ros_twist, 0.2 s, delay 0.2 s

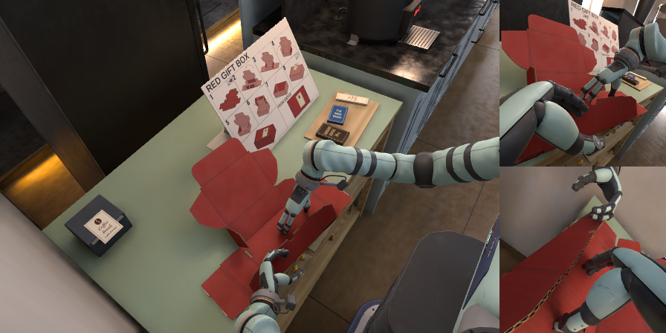R 472 -16 14, 1 2 -100, 15 99 2, 76, tips 13 -4 104, 17 86 105, 4 85 105. L 405 113 61, -30 -83 -46, -94 34 -1, 40, tips 13 -13 105, 18 -66 105, 4 -67 105. Base. Camera 237 406 853, 42 -47 -78, -80 -60 -7

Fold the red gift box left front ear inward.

right_twist: {linear: {x: 0.000, y: 0.000, z: 0.000}, angular: {x: 0.00, y: 0.00, z: 0.00}}
right_gripper: {position: 0.061}
right_thumb: {thumb_x: 0.000, thumb_y: 0.000, thumb_z: 0.000}
right_index: {index_x: 0.000, index_y: 0.000, index_z: 0.000}
right_middle: {middle_x: 0.000, middle_y: 0.000, middle_z: 0.000}
left_twist: {linear: {x: -0.043, y: 0.110, z: -0.044}, angular: {x: -0.30, y: 0.06, z: 0.46}}
left_gripper: {position: 0.041}
left_thumb: {thumb_x: 0.000, thumb_y: 0.000, thumb_z: 0.000}
left_index: {index_x: 0.000, index_y: 0.000, index_z: 0.000}
left_middle: {middle_x: 0.000, middle_y: 0.000, middle_z: 0.000}
cmd_vel: {linear: {x: 0.000, y: 0.000}, angular: {z: 0.00}}
